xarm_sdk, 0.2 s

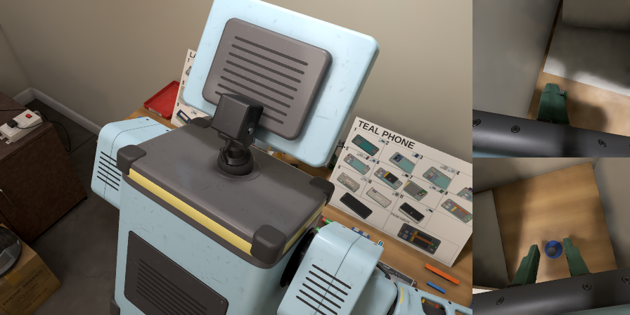R 536 -570 37, 44 0 -90, 0 -100 0, 38. L 633 -32 25, 43 -33 -84, -90 -7 -43, 0. Base. Camera -305 -291 1075, 53 40 -75, 59 -81 -1
right.set_servo_cartesian([535.8, -570.0, 36.8, 179.8, -25.9, 0.2])
right.set_gripper_position(291)
left.set_servo_cartesian([632.8, -31.6, 24.8, -153.1, -19.0, -95.0])
left.set_gripper_position(0)
base.move(0.0, 0.0, 0.0)

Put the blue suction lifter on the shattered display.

right.set_servo_cartesian([535.5, -570.0, 23.9, 179.8, -25.9, 0.2])
right.set_gripper_position(250)
left.set_servo_cartesian([634.1, -32.5, 18.2, -153.3, -18.8, -94.8])
